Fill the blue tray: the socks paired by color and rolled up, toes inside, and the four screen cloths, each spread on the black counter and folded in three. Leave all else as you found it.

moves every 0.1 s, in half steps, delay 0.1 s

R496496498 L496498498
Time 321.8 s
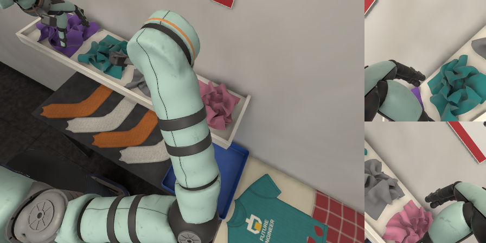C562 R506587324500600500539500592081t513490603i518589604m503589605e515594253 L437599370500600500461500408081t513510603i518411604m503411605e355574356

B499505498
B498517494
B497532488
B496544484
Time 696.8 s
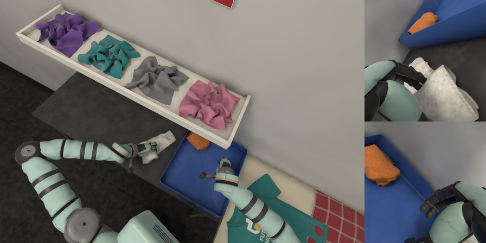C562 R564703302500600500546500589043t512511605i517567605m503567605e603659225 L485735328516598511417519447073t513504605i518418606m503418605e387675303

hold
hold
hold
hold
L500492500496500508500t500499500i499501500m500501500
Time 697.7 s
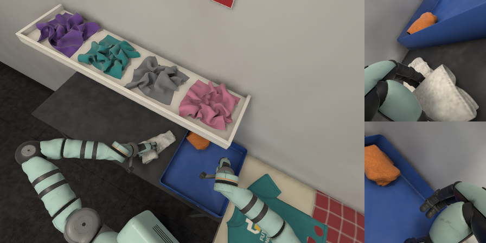C562 R564703302500600500546500589043t512511605i517567605m503567605e603659225 L485734328509599506416511447070t513501605i517419606m503419605e390674305

L506492500493500511500t500497500
L507492502495498509500i500501500m500501500e523492515
L507494502496500508500
L504496502498500501500t500499500i500501500m500502500
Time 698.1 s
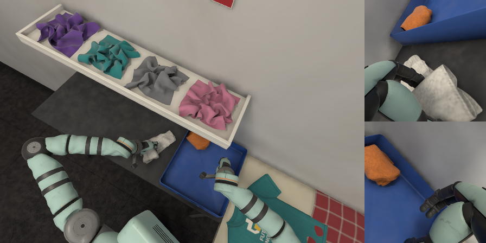C562 R564703302500600500546500589043t512511605i517567605m503567605e603659225 L486733329499600500416499446062t513496606i517422607m504421605e395673308

L504498499503500495500
L502500499506500492500t500499500i500501500
L502500499505500491500
L503500500505500491500
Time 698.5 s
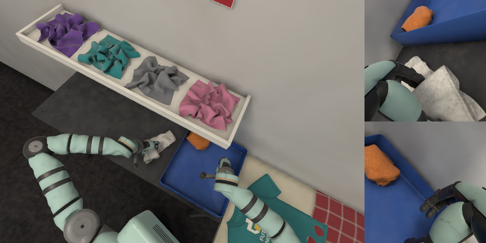C562 R564703302500600500546500589043t512511605i517567605m503567605e603659225 L487733329501600502416502446061t513496606i517423607m504422605e394673308

L503500500506500492500t500499500i500501499m500501500
L502500499508500488500
L500500497510500484500
L497500497510500484500t500498500i500501500m500502500
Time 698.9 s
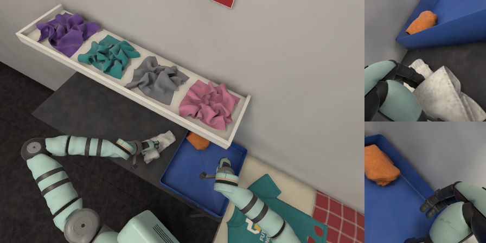C562 R564703302500600500546500589043t512511605i517567605m503567605e603659225 L488734330509599506416511447059t513495606i517424606m504423605e392674307

L497500497511500485500
L499500498511500485500
L500500497508500485500t500498500i500502500m500501500
L500500497505500491500m500501500
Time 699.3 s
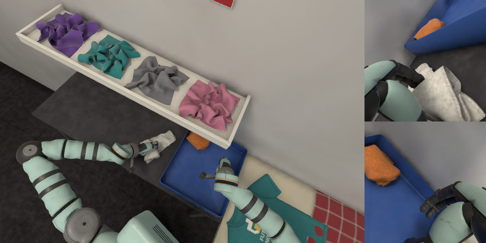C562 R564703302500600500546500589043t512511605i517567605m503567605e603659225 L488734330521597514418525448057t513494606i517425606m504424605e389676304

hold
Lt500498500m500502500
Li500501500
L500496500498500501500
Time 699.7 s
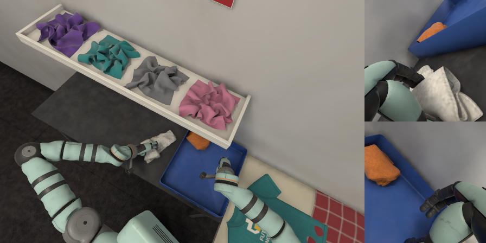C562 R564703302500600500546500589043t512511605i517567605m503567605e603659225 L488734330525595516419530449054t513492606i517427606m504426605e388677303

L504492502493498511500t500498499i500502500m500501500
L508488504488498520500m500501500
L509486505485498523500m500502500
L508484504484496524500t500496500i500504500m500504500
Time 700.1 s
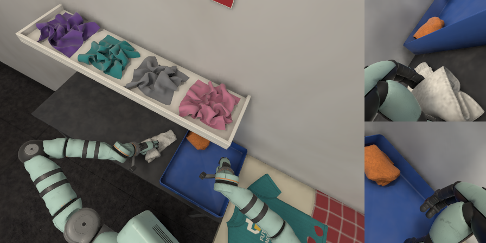C562 R564703302500600500546500589043t512511605i517567605m503567605e603659225 L489733331513599509417515446050t513490605i517428606m504427605e392675307

L508482504485496526500t500496500m500504500
L508484504485498526500t500495499i500504499m500504499
L508488504484498524500t500495499i501504499m500504499
L509488505482496525500t500495499i501505499m500505499
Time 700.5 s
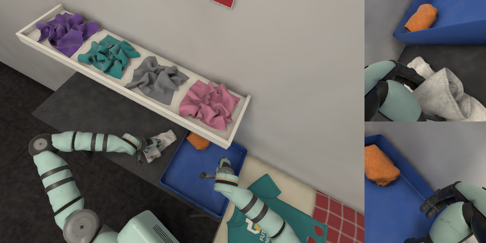C562 R564703302500600500546500589043t512511605i517567605m503567605e603659225 L490731332494600496418493443040t513485604i517433605m504432605e400672312

L509490505482496525500t500496500i500504500m500505500
L511490504482498525500t500496500i500504500
L511490504482498525500t500496500i500504500m500504500
L509492505482498525500t500496500i500504500
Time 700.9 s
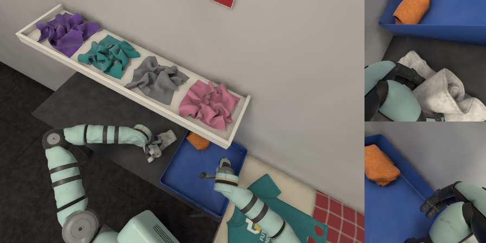C562 R564703302500600500546500589043t512511605i517567605m503567605e603659225 L492729333475595482423469445031t513481604i518438605m504437605e411670316

L509492505483498527500t500496500m500504500e564486517
L509492505483498527500t500496499i500503499
L508494504484498524500t500496499i500503499m500504500
L508498504482498523500i500503499
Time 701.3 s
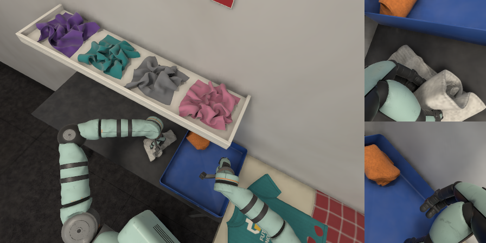C562 R564703302500600500546500589043t512511605i517567605m503567605e603659225 L493728334459586470431449449024t513477604i518441605m504440605e421668319

L508500504482498523500i500502500
L508502504485496523500m500502500
L508504504485496523500t500498500i500502500
L505504503484498521500m500502500
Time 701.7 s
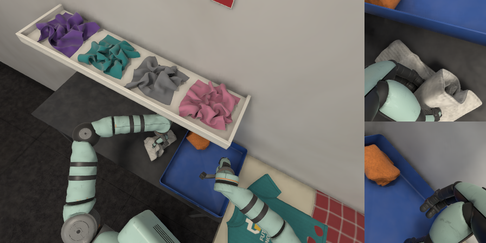C562 R564703302500600500546500589043t512511605i517567605m503567605e603659225 L494728335446573458442432455019t513475603i518444604m504443605e433668320

L505502503484498521500t500498500
L505502503485498520500t500498500i500502500m500502500
L507506502490500513500
L505510503t500498500m500502500
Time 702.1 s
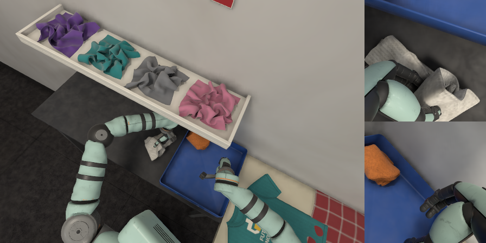C562 R564703302500600500546500589043t512511605i517567605m503567605e603659224 L496730336436558449455418464015t513473603i518446604m504445605e447670321

L505510503t500498500i500502500
L505510503m500502500
Lt500498500
Li500502500m500502500
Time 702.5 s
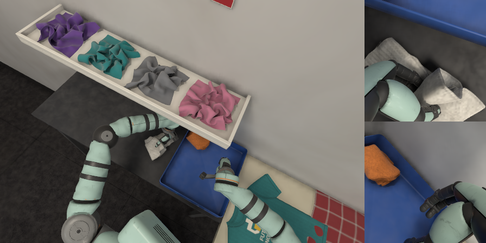C562 R564703302500600500546500589043t512511605i517567605m503567605e603659224 L497732337436557449455418464012t513472603i518447604m504446605e449672321

Lt500498500
Li500502500m500502500
Lt500497500i500502500
Li500502500m500502500
Lt500497499i500503499
Lt500497499m500503499
L496498498t500496499
hold
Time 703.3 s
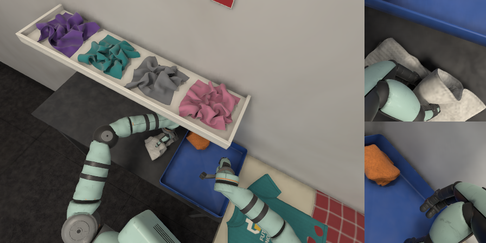C562 R564703302500600500546500589043t512511605i517567605m503567605e603659224 L497732337436558449455418464008t514470604i518450604m504449605e449672321

Li500502500
hold
L497494497
L495488494
L492484491t500497499m500502500
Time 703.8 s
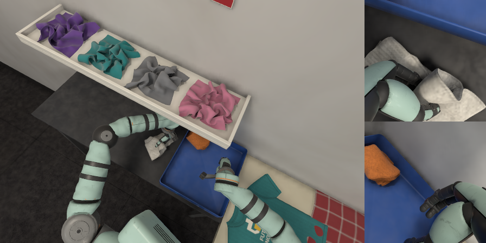C562 R564703302500600500546500589043t512511605i517567605m503567605e603659224 L497732337436558449455418464007t514470604i518450605m504450605e448672321

L491484492t500498500
L487488490
L481492484t499499500
L479496481i500501500
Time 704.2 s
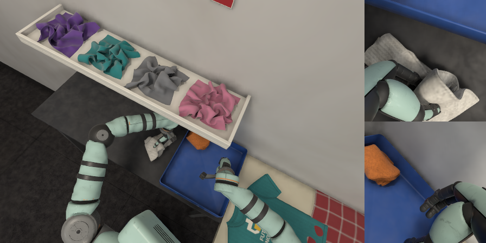C562 R564703302500600500546500589043t512511605i517567605m503567605e603659224 L494730335436558449455418464008t514470604i518450605m504450605e445670321

L476496481t499499500
L476496481m500501500
L476498481t500499500i500501500
L481500484
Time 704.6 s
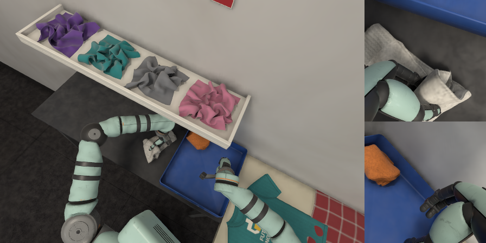C562 R564703302500600500546500589043t512511605i517567605m503567605e603659224 L489729331436558450455418464009t513471605i518450605m504450605e439668321

L494506492
L500510497
L502510499
L500506500
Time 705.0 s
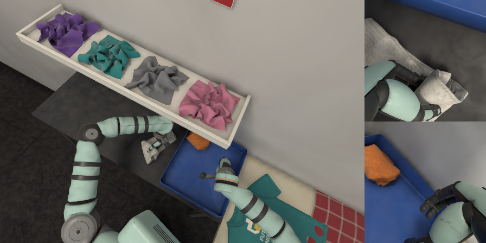C562 R564703302500600500546500589043t512511605i517567605m503567605e603659224 L488732330436558449455418464009t513471605i518450605m504450605e437669321

Lt499499500
L499498498
hold
L499498498m500501500
hold
L499496498508500491500t500499499
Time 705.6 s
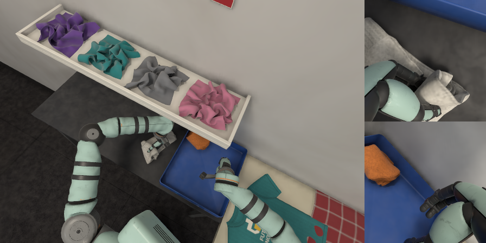C562 R564703302500600500546500589043t512511605i517567605m503567605e603659224 L488732330436558449455418464009t513472605i518450605m504451606e437669321

L500496500516500481500t500500499i500499500m500499499
L500496500519500476500t500504499i500496500m500495499
L503494500519500473500t500501500i500498500m500497500
L503494500521500475500t500506500i500495500m500493500
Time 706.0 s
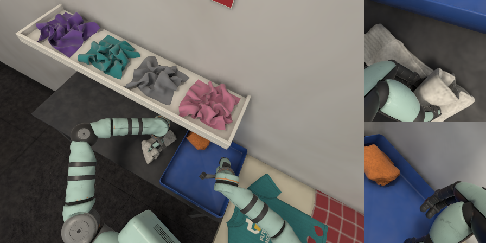C562 R564703302500600500546500589043t512511605i517567605m503567605e603659224 L489733331447574458443432454014t513474604i518447605m504448605e428669320

L503496500519500476500t500504500i500497500m500497500
L504496502518500477500t500506500i500494500m500494500
L504494502516500479500t500502500i500498500m500498500
L505494503515500480500t500505500i500494500m500494500
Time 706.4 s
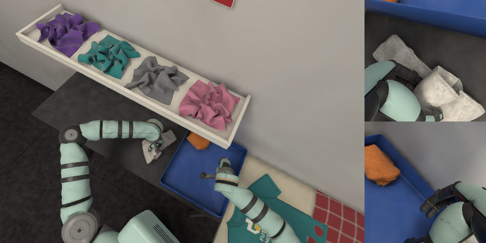C562 R564703302500600500546500589043t512511605i517567605m503567605e603659224 L491733332461587470432450446024t513479604i518443605m504442605e420670319

L505496503513500481500t500502500i500498500m500498500
L505496503516500481500t500507500i500493500m500493500
L507496502516500481500
L503494500513500481500
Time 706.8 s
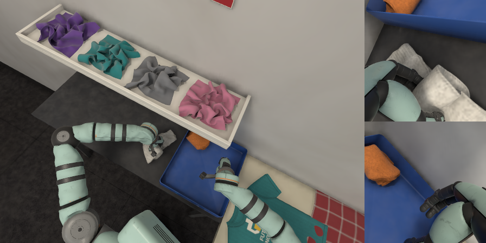C562 R564703302500600500546500589043t512511605i517567605m503567605e603659224 L492733333473594480426467441035t513484604i518437605m504437605e414671317

L499490498515500480500
L496490495516500481500
L498488494514500483500t500502500i500498500m500498500
L494490492506500492500t500505500i500495500m500495500
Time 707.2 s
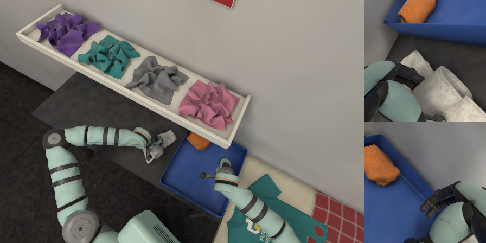C562 R564703302500600500546500589043t512511605i517567605m503567605e603659224 L493731334486598490423482439039t513486604i518435605m504435605e408672315

L488494489497500503500t500502500i500498500m500498500
L488494489494500508500t500506500i500494500m500494500
L487494488494500508500t500502500i500498500m500499500
L487500488502500496500t500507500i500493500m500493500
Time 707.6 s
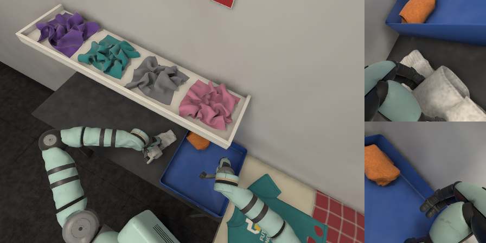C562 R564703302500600500546500589043t512511605i517567605m503567605e603659225 L490730331484598488423480439049t512491604i518430605m504430605e406671314

L488506489514500483500t500502500i500499500m500499500
L487508490519500476500t500506500i500494500m500494500
L485508489521500475500t500502500i500499500m500498500
L489508491519500476500t500506500i500494500m500494500
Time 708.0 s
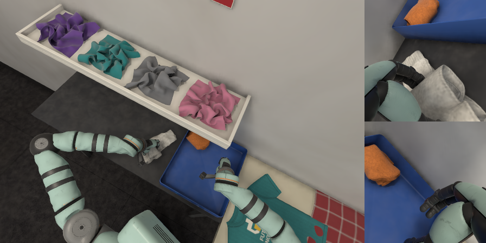C562 R564703302500600500546500589043t512511605i517567605m503567605e603659224 L488732330500600501422500438058t512496605i518425605m504425605e397673309

L495508494518500477500t500502500i500498500m500498500
L498508494516500479500t500504500i500497500m500497500
L496506495516500479500
L497502497510502487500
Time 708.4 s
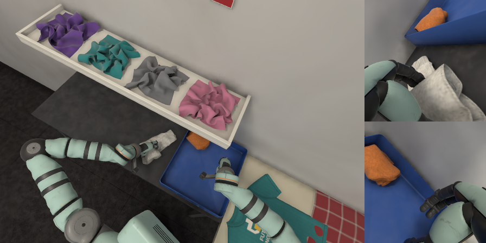C562 R564703302500600500546500589043t512511605i517567605m503567605e603659225 L487734329514598512423518439064t512499605i518422605m503422605e392675306

L500500497t501501500
L502498499502500499500
hold
hold
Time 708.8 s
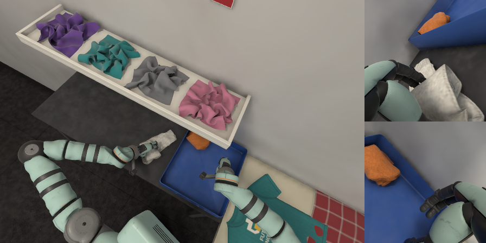C562 R564703302500600500546500589043t512511605i517567605m503567605e603659225 L487735329518597515424524440066t513501604i518422605m503422605e390676305

hold
Lt500499500
hold
L503498497
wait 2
Lt501499500
hold
L499496498500500503500m500501500
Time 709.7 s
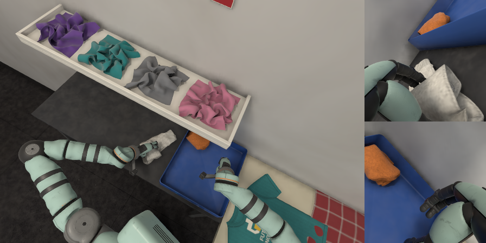C562 R564703302500600500546500589043t512511605i517567605m503567605e603659225 L488735329518597515424523440066t513500604i518422605m503422605e390676305

L500494500497500505500t500499500
L503492500494500508500t500499500i500501500
L503492500494500508500e518488509
L502492499495500507500t500499500e515492508
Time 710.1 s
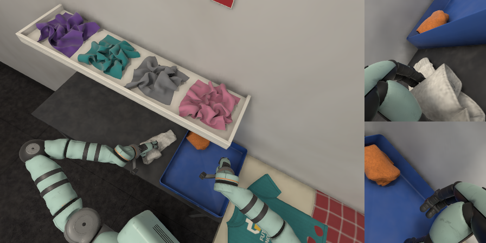C562 R564703302500600500546500589043t512511605i517567605m503567605e603659225 L488734330514598511423518439064t513499604i518422605m503422605e392674306

L502494499498500501500t500495500i500503500m500502500e507502505
Lt500490500i500505500m500504500e505502503
L502498499503500497500i500506500
L503496500505500496500t500491500i500506500m500504500
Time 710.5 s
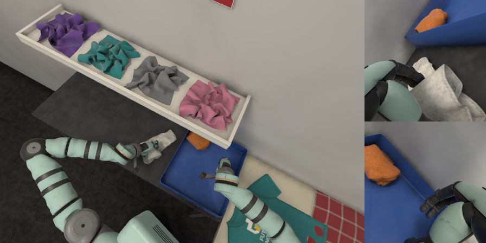C562 R564703302500600500546500589043t512511605i517567605m503567605e603659225 L488734330513599511423517439056t513494604i518426605m504425605e392674307

Lt500493500i500506500m500505500
L502496499502500496500t500493500i500506500m500506500
L502496499502500496500t500494500i500505500m500506500
L502498499505500496500t500494499i500505499m500505499
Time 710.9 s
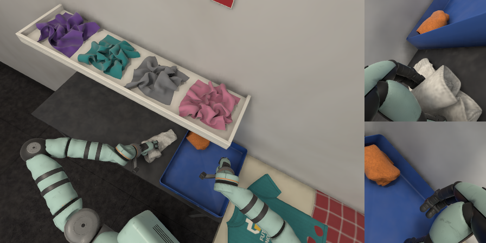C562 R564703302500600500546500589043t512511605i517567605m503567605e603659225 L489734330516598512423520439041t513485605i518433605m504430605e392675306

L502498499506500495500t500494499i500505499m500505499
L500498497505500493500t500494499i500505500m500505500
L500498497505500493500m500504500
L500498497505500493500t500496499i500504500m500504500
